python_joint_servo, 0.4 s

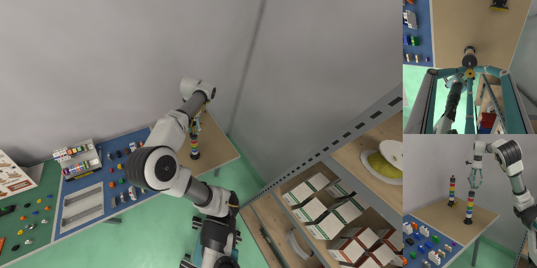R joints 156 -10 87 111 33 82 -117, 303 -535 331, 0 0 -100, -95 -32 0, 20, tips 0 -15 199, 14 9 199, -16 9 199. Torso joints 234. Base. Head -74 53. Camera 127 -77 948, 17 -58 -80, -96 -28 0
arm.servo_j([2.720, -0.176, 1.516, 1.940, 0.568, 1.431, -2.045])
arm.gripper.move(0.020)
arm.move_thumb(0.000, -0.015, 0.199)
arm.move_index(0.014, 0.009, 0.199)
arm.move_middle(-0.016, 0.009, 0.199)
torso.move(0.234)
base.move(0.000, 0.000, 0.000)
head.move(-1.288, 0.923)

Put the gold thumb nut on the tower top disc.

arm.servo_j([2.660, -0.151, 1.507, 1.923, 0.616, 1.443, -2.063])
arm.gripper.move(0.005)
arm.move_thumb(0.000, -0.005, 0.195)
arm.move_index(0.001, 0.001, 0.194)
arm.move_middle(-0.002, 0.001, 0.194)
